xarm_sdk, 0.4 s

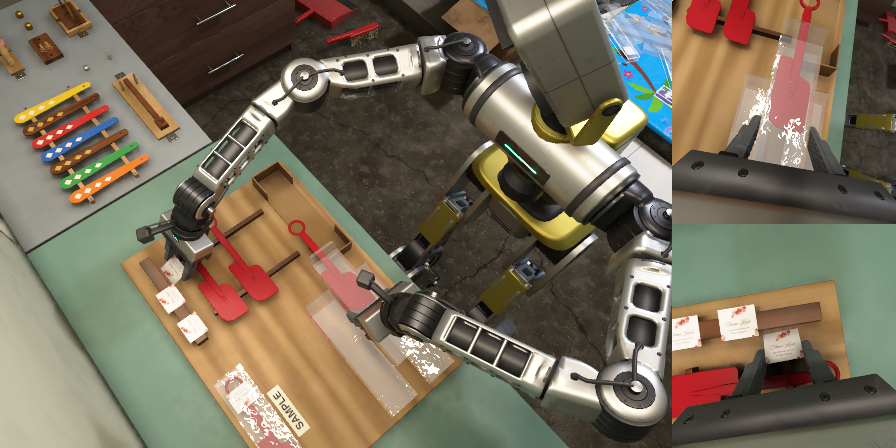R 671 -310 25, 38 -1 -92, 10 -99 5, 49. L 430 5 89, 2 -50 -87, -100 -4 0, 62. Base. Camera 713 214 1065, -31 -35 -88, -80 60 4
right.set_servo_cartesian([670.9, -310.4, 24.5, 177.0, -22.3, 6.8])
right.set_gripper_position(377)
left.set_servo_cartesian([430.5, 4.6, 89.4, -180.0, -30.0, -87.5])
left.set_gripper_position(476)
base.move(0.0, 0.0, 0.0)

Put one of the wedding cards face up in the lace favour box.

right.set_servo_cartesian([660.3, -306.0, 43.1, 177.0, -23.0, 11.1])
right.set_gripper_position(372)
left.set_servo_cartesian([430.5, 4.6, 89.3, -180.0, -30.1, -87.4])
left.set_gripper_position(446)
